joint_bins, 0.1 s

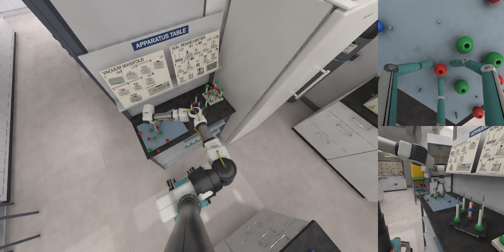R joints 75 13 -94 75 77 -79 -42, 635 5 24, 0 0 -100, -27 96 0, 44, tips 0 -28 200, 25 14 199, -25 14 199. Torso joints 456. Base. Camera 37 -33 1111, 39 -20 -90, -45 -89 0

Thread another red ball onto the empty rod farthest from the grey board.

128 128 128 128 128 128 128 62 128 130 128 126 127 128 129 127 128 128 128 128 128
